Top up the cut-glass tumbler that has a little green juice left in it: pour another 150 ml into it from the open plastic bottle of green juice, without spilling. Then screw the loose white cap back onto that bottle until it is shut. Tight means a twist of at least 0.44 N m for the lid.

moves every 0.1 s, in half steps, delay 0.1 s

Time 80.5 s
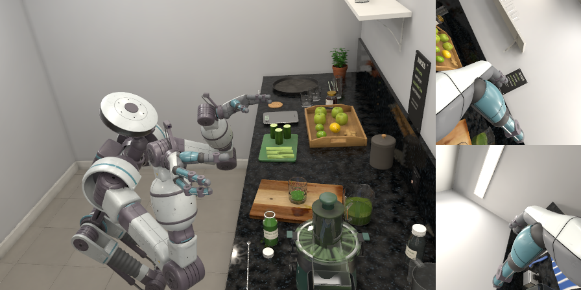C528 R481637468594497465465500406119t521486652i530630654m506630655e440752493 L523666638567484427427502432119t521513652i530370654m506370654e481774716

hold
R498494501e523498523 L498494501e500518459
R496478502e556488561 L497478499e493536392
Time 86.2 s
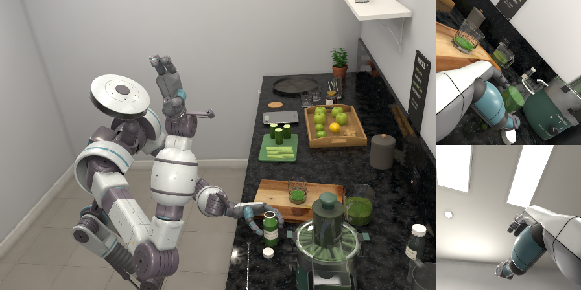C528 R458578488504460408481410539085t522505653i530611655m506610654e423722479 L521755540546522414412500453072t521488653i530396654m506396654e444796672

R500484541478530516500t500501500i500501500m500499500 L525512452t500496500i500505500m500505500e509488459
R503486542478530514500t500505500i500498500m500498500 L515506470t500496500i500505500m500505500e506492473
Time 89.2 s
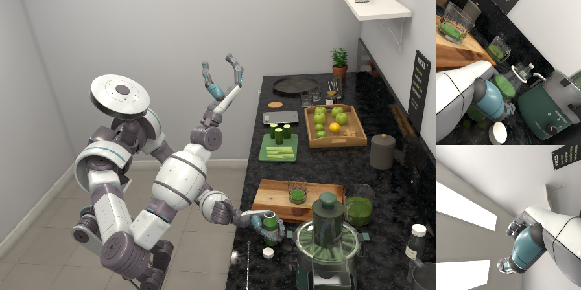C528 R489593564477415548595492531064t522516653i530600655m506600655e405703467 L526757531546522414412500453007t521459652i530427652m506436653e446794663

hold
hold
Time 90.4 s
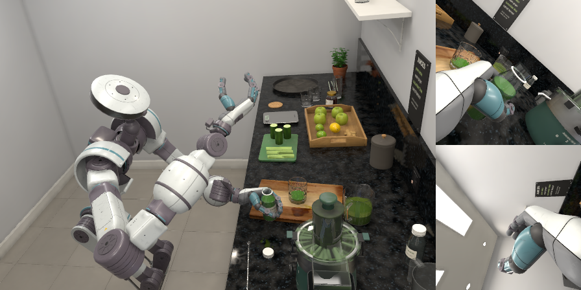C528 R503614575495438578600501508064t522516653i530600655m506600655e402699465 L528743553550529418414507450007t521458652i530426653m506437653e453791676

R536572519463520500500 L509482612520496496500e517482595
R536574513463518500500 L510484611523498497500e516476598
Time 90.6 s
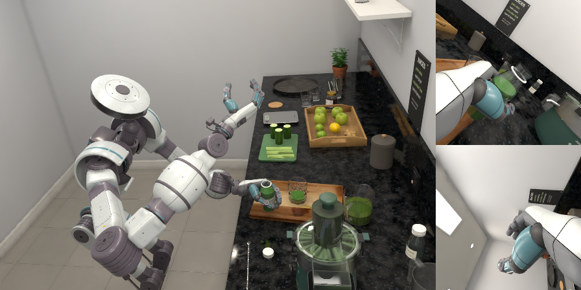C528 R507621577501448586600502500064t522516653i530600655m506600655e400696465 L528742565552533421415511449007t521458652i530426653m506437653e454790685

R534576507464518502500 L516484608523498497500e516470598
R535580505462518503500 L518488610524498496500t503492498e515466600
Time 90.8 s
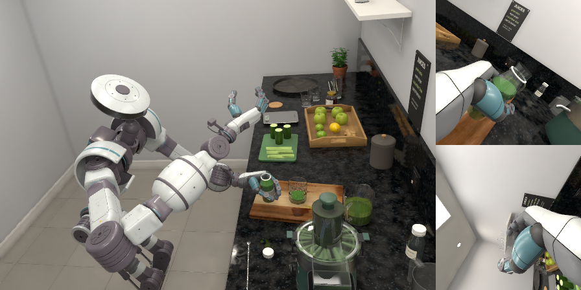C528 R511630579506460591600501493064t522516653i530600655m506600655e398691464 L530740576553538424415516450007t521458652i530426653m506437653e456787695

R535582505460516504500 L527492608526496495500e515460600
R533578506460516504500 L534494605529496496500e512454599
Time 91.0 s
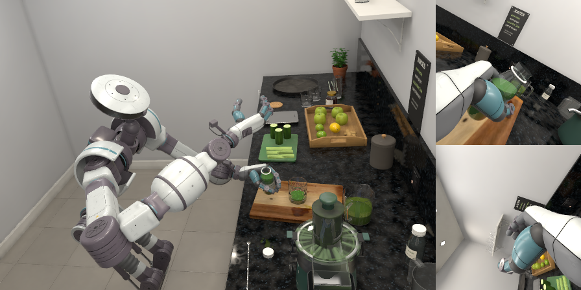C528 R515639579513472595599501487064t522516653i530600655m506600655e396685464 L532740588554544428416522450007t521459652i530426653m506437653e457784706

R530580505460516504500 L546498598531498496500e511448593
R530584500460514504500 L556502589533498495500e512446584
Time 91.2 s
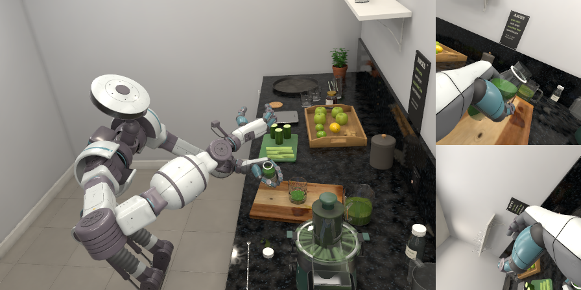C528 R519647580518485597598500482064t522516653i530600655m506600655e394678464 L536740598556550433417529452007t522459652i530426653m506437653e458780716

R527586493460512504500 L569510575534498494500e516446569
R524588485460512504500 L578516560534498494500e521448550
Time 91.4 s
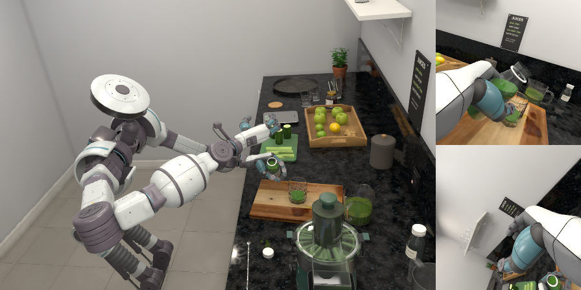C528 R522657579523498597597498477064t522516653i530600655m506600655e393672465 L542740607557556440418536455007t522459652i530426653m506437653e459774725

R520588481459510507500 L587520541534498494500e526454526
R519588479459510507500 L588522523534498494500e529460507
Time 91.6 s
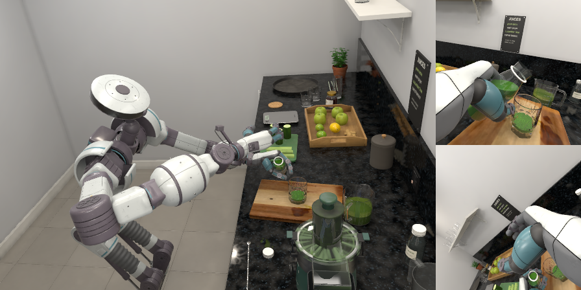C528 R524666578527512596596496474064t522516653i530600655m506600655e392666466 L551743614559561447419543460007t522459652i530426653m506437653e461769730

R518586477459510507500e502444519 L579522507528500495500e529468492
R518594477459510507500e510474513 L567520500522500495500e524478485
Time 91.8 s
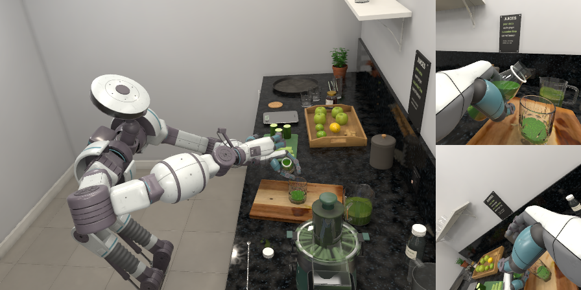C528 R526676575529526592596494471064t522515653i530600655m506600655e391659469 L560745616561566455420549465007t522459652i530426653m506437653e464765731

R514588472459508507500e509490507 L548514495516500497500t500490498i500506499m500502500
R511586469458506509500e511508500 L528508495510500498500
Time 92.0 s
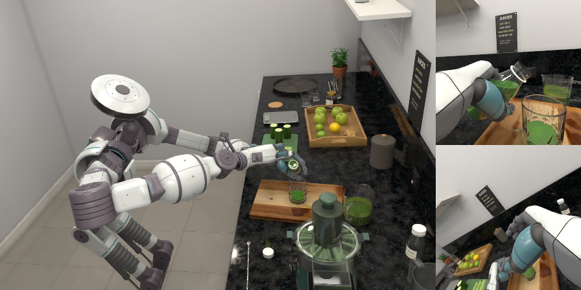C528 R529686572532539587595492469064t522515653i530600655m506600655e392656470 L567748616562568459421553468007t522459652i530426653m506437653e466763730

R504584464459504511500e508522494 L511502495
R498582460459504511500e506538489
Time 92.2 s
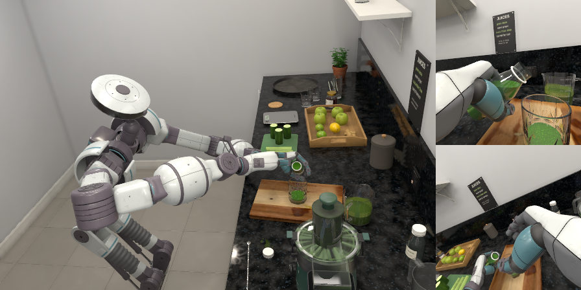C528 R530695569532552579594491468064t522515653i530600655m506600655e393657470 L569749616562568461421554470006t521459652i530427654m506438653e468761729

R496584456459504511500e504548485 Lt502488497i499506498
R496582454462502512500e507554486
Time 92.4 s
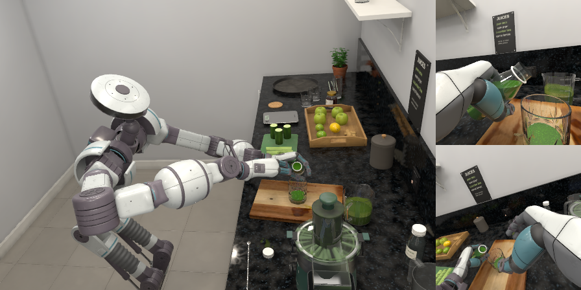C528 R529704564530564571594490469064t522515653i530600655m506600655e393660469 L569749615562568461422554470006t521459652i530427654m506438653e468761729

R495582452462502512500e511556489
R493580453460502513500e509542492
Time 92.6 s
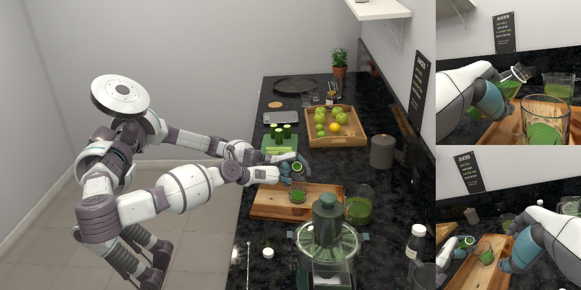C528 R529713559528574561595490469064t522515653i530600655m506600655e394666467 L569749615562568461422554470005t521459652i529428653m506438653e468762729

R490578450460502513500e507520497
R484572448462500514500e506520498
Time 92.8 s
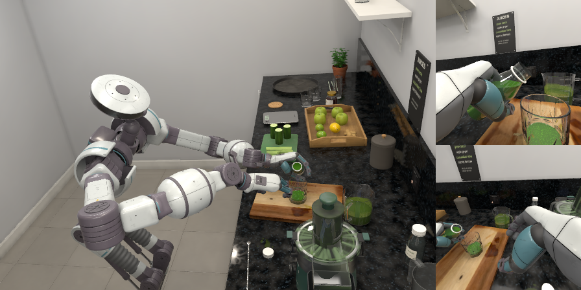C528 R528722553525583550595490470064t522515653i530600655m506600655e395671466 L569749615562568461422554470005t521459652i529428653m506438653e468762729

R477568442464500518500e501514497
R474566439462498518500e502508499
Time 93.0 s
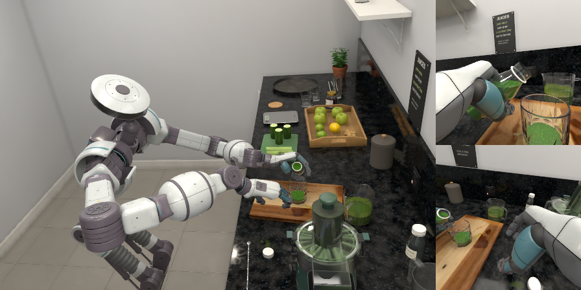C528 R526730547520590539595491471064t522515653i530600655m506600655e395673466 L569749615562568461422554470005t521459652i529428653m506438653e468762729

R472562440462498518500e500496500
R470564441463498520500e505496502
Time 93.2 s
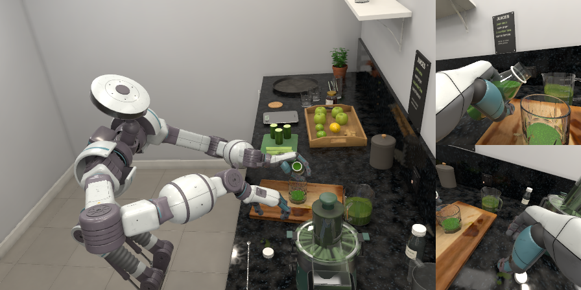C528 R523737540514595526596493473064t522515653i530600655m506600655e395674466 L569749615562568461422554470005t521459652i529428653m506438653e468762729

R475556446467498519500e507502501
R479552450470500515500e508518499
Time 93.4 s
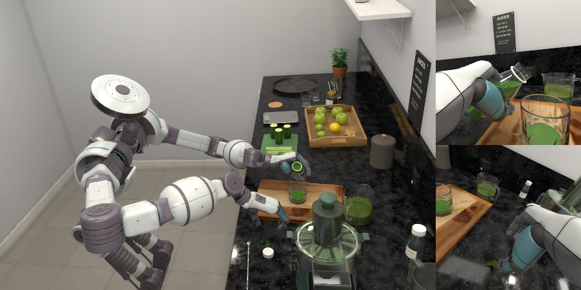C528 R520743533507599514597497474064t522515653i530600655m506600655e395674466 L569748615562568461422554470005t521459652i529428653m506438653e468762729

R485538465479500511500
R489524479486500508500
